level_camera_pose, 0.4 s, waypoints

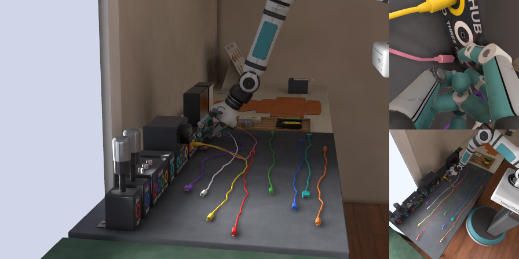R 38 480 2034, -57 81 11, -7 -18 98, 23, tips 0 16 125, 23 -9 147, 13 20 146, 15 -10 103, 22 8 80. Base. Camera 519, 0 21 98, 100 0 0
R509620758443581511493482598023t500500500i500500500m500500500r500500500l500500500 B500500500

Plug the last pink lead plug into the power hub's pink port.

R509620759443581511493482598043t500517471i509500504m507507505r497493490l498498514
